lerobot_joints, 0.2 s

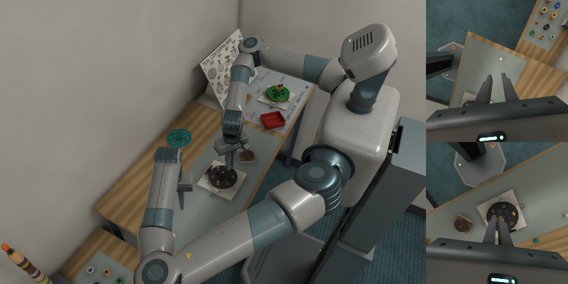R joints 87 13 -107 120 -101 77 -37, 423 11 114, 0 -1 -100, 56 83 -1, 7. L joints 73 60 -77 125 82 -93 4, 485 311 181, 0 0 -100, 87 50 0, 27. Torso joints 834. Base. Camera 85 754 1139, 33 -59 -73, -87 -49 -1
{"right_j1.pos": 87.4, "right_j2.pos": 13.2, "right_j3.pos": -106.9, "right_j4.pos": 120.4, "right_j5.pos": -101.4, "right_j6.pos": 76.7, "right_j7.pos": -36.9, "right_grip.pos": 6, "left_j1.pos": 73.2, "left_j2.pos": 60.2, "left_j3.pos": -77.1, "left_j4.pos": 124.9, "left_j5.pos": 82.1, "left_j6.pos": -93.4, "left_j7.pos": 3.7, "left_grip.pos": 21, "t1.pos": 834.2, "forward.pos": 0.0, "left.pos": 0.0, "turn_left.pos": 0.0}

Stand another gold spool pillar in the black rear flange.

{"right_j1.pos": 83.0, "right_j2.pos": 8.2, "right_j3.pos": -109.3, "right_j4.pos": 116.6, "right_j5.pos": -106.2, "right_j6.pos": 75.1, "right_j7.pos": -38.1, "right_grip.pos": 0, "left_j1.pos": 73.3, "left_j2.pos": 60.0, "left_j3.pos": -77.0, "left_j4.pos": 125.0, "left_j5.pos": 82.2, "left_j6.pos": -93.5, "left_j7.pos": 3.8, "left_grip.pos": 21, "t1.pos": 834.1, "forward.pos": 0.0, "left.pos": 0.0, "turn_left.pos": 0.0}
